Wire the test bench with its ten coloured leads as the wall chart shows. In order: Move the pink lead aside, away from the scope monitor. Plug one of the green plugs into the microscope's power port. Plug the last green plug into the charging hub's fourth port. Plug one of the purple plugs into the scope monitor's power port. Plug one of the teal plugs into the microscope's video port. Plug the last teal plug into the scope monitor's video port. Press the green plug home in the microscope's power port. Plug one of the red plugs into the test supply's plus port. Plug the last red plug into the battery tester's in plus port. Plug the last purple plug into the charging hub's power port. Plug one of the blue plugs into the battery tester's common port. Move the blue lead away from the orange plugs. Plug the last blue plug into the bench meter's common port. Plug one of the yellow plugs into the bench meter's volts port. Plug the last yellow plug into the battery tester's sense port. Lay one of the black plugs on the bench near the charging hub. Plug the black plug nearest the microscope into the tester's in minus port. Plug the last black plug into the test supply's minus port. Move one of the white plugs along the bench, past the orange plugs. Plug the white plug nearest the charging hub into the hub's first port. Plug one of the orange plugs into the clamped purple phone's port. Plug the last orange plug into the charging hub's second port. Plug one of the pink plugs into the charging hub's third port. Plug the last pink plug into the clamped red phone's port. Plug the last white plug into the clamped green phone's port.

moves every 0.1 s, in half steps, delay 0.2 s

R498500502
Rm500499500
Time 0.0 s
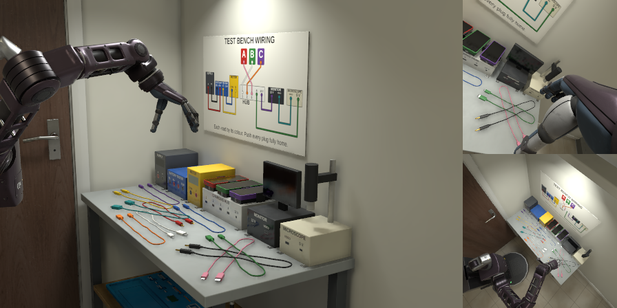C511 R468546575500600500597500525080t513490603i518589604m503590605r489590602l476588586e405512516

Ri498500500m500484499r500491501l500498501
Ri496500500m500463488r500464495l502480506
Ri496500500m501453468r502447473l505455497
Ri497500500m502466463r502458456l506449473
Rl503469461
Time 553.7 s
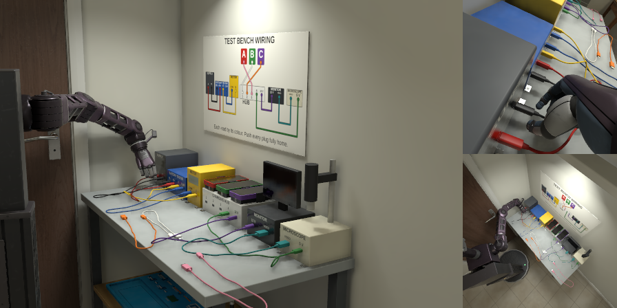C511 R427619748518593532541522411010t512523604i512557605m505537562r492534556l482533550e373546704

R491474493
R486464488500496500500
R477458486500492500500
R466450479500488500500
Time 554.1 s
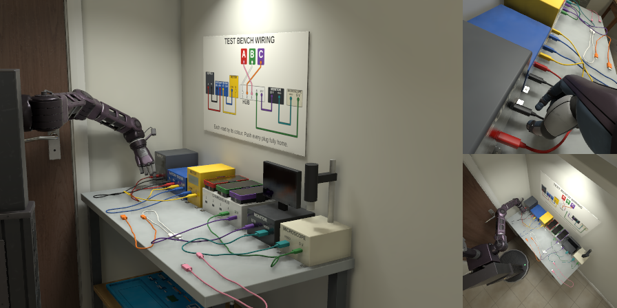C511 R427616748518593532541522411010t512523604i513555605m505537562r492534556l482533550e371544705

R457444473500484500500
R452442468500482500500
R456448469500484498500
R472468480500490498500
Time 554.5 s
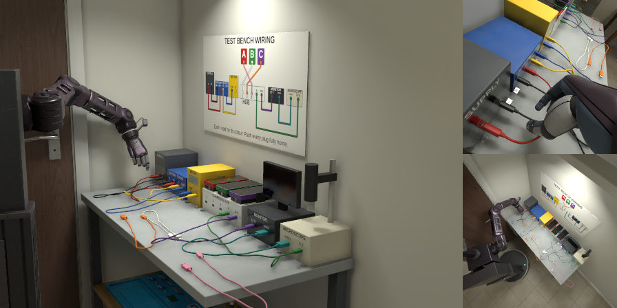C511 R419605744515593534549523416010t512523604i513555605m505537562r492534556l482533550e360532703

R488488492
R498498498
hold
hold
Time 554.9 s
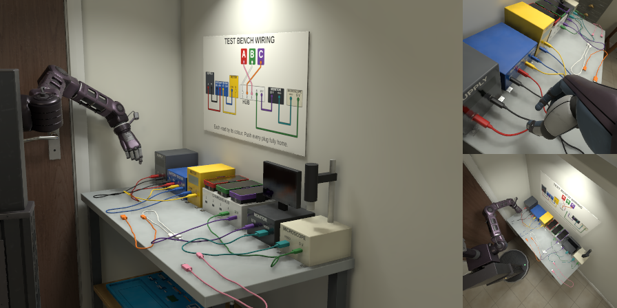C511 R414600740513593535555522419010t512523604i513555605m505537562r492534556l482533550e352524700

hold
hold
R498498498
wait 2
Ri500502500
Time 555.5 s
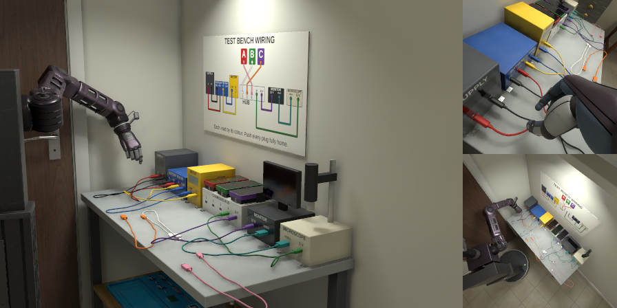C511 R414600741513593535555522419010t512523604i513555605m505537562r492534556l482533550e352524701

Rt500492502i499510502
Rt500480502i499522502
Rt500472499i500528499
Rt501474497i501523497
hold
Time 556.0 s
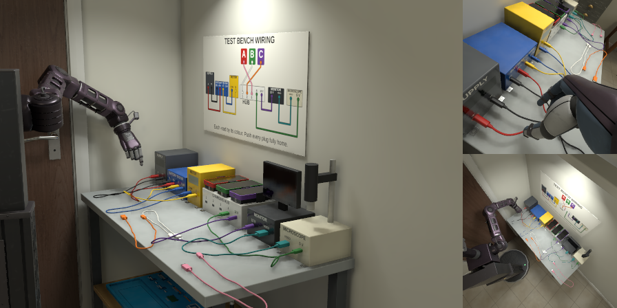C511 R414600741513593535555522419031t512510607i512572608m505537562r492534556l482533550e352524700

hold
hold
hold
hold
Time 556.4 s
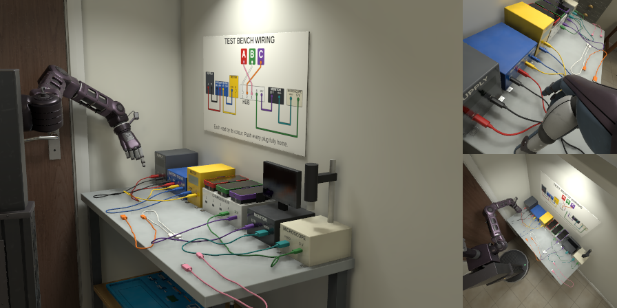C511 R414600741513593535555522419061t513489603i513589604m505537562r492534556l482533550e352524700

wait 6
R510500464498514500500t500508500i500493500
R521500430494528503500t500509500i500490499
R527500408494536503500t500508498i500492498
R529500406494538503500t500506501i500494500
R529500406492538503500t500512502i500488500m500500498r500500498l500500498
